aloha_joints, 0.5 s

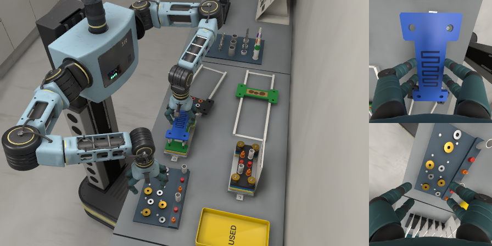R joints 118 71 -123 118 95 -80 4, 416 -300 131, 0 0 -100, 77 64 0, 67, tips 19 -42 127, 19 42 127, -19 41 127, -19 -41 127. L joints 99 22 -103 112 -85 79 -73, 368 14 117, 0 1 -100, -95 -31 0, 46, tips 19 31 130, 19 -31 131, -19 -31 131, -19 31 131. Torso joints 724. Base. Camera 798 -768 1115, -31 58 -75, 88 47 1
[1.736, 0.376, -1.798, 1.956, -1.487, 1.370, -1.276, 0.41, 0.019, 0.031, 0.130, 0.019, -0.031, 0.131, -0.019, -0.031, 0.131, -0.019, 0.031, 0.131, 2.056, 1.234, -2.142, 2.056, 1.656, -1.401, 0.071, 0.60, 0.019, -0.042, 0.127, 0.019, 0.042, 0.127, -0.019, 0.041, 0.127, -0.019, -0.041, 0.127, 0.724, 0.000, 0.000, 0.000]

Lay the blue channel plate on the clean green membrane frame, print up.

[1.708, 0.357, -1.818, 1.941, -1.523, 1.342, -1.312, 0.28, 0.019, 0.017, 0.127, 0.019, -0.007, 0.124, -0.019, -0.007, 0.124, -0.019, 0.007, 0.124, 2.056, 1.235, -2.142, 2.056, 1.656, -1.401, 0.070, 0.61, 0.019, -0.042, 0.127, 0.019, 0.042, 0.127, -0.019, 0.042, 0.127, -0.019, -0.042, 0.127, 0.724, 0.000, 0.000, 0.000]
